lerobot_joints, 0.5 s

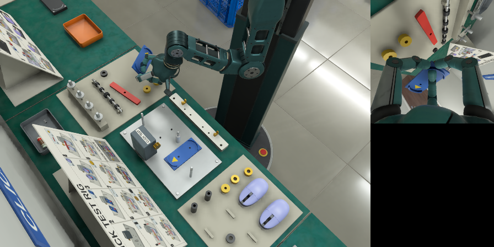R joints 53 -9 128 -6 -110 14, 253 -308 99, 24 -73 -64, 25 -59 77, 11, tips 0 -14 136, 13 7 137, -11 6 135. Torso joints 717. Base. Camera 819 212 1051, -44 -25 -86, -54 84 3
{"j1.pos": 53.1, "j2.pos": -9.3, "j3.pos": 128.5, "j4.pos": -5.7, "j5.pos": -109.9, "j6.pos": 14.1, "grip.pos": 7, "thumb_x.pos": 0.0, "thumb_y.pos": -13.6, "thumb_z.pos": 136.3, "index_x.pos": 12.9, "index_y.pos": 7.4, "index_z.pos": 137.2, "middle_x.pos": -10.9, "middle_y.pos": 6.3, "middle_z.pos": 135.4, "t1.pos": 717.0, "forward.pos": 0.0, "left.pos": 0.0, "turn_left.pos": 0.0}

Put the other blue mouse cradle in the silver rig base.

{"j1.pos": 40.0, "j2.pos": -13.8, "j3.pos": 131.5, "j4.pos": -26.2, "j5.pos": -110.1, "j6.pos": -11.7, "grip.pos": 0, "thumb_x.pos": 0.0, "thumb_y.pos": -8.6, "thumb_z.pos": 132.3, "index_x.pos": 1.9, "index_y.pos": 5.4, "index_z.pos": 130.2, "middle_x.pos": -2.9, "middle_y.pos": 3.3, "middle_z.pos": 130.4, "t1.pos": 717.0, "forward.pos": 0.0, "left.pos": 0.0, "turn_left.pos": 0.0}
